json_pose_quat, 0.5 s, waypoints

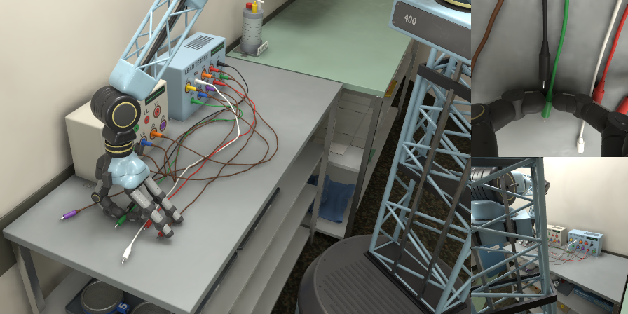R 833 -181 3, 6 12 -99, -67 74 5, 6, tips 0 -17 156, 30 121 161, 0 13 159, -30 124 158. Base. Camera 1052 678 790, -42 -70 -57, -87 49 4
{"arm": {"position": [0.833, -0.181, 0.003], "rotation": [0.048, -0.358, 0.931, 0.046], "gripper": 0.006, "thumb": [0.000, -0.017, 0.156], "index": [0.030, 0.121, 0.161], "middle": [0.000, 0.013, 0.159], "ring": [-0.030, 0.124, 0.158]}, "base": [0.000, 0.000, 0.000]}

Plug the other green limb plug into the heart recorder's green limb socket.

{"arm": {"position": [0.832, -0.180, 0.000], "rotation": [0.046, -0.358, 0.931, 0.049], "gripper": 0.000, "thumb": [0.000, -0.014, 0.156], "index": [0.030, 0.120, 0.161], "middle": [0.000, 0.007, 0.157], "ring": [-0.030, 0.117, 0.163]}}
